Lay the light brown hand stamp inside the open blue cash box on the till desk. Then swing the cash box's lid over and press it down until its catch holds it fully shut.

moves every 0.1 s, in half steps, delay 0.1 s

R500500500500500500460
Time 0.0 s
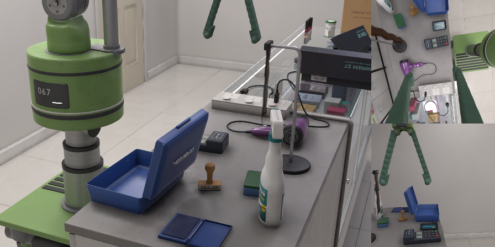C522 R536598673500600500408500540140e448485700

R496504484500504500460
R492508457498508501460
R483514423496516500500
R477518397493526499460
R472520379493534499460
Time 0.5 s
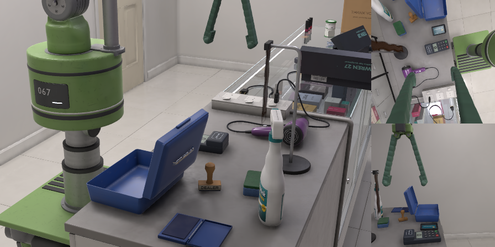C522 R533600661500600498413501549123e448486697

R470520371491540500460
R474520370488544499460
R477518368488544499460
R485516366487542500460
R491518363486540503467
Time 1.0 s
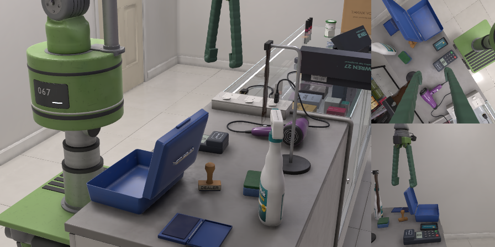C522 R526605626498600492438505578078e450491683

R494520366484540504500
R497524367483542502500
R496534374483542502500
R495544386481540503500
R497546410483532502500
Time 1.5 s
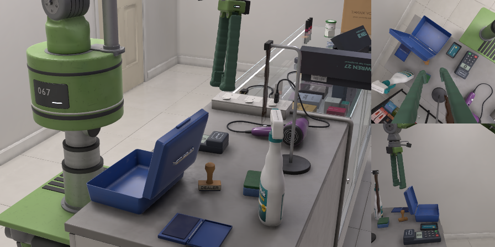C522 R524613590490598483472514595050e458508666

R497542441488522499500
R497532468493512499500
R500522487494504501500
R502512495496502500500
hold
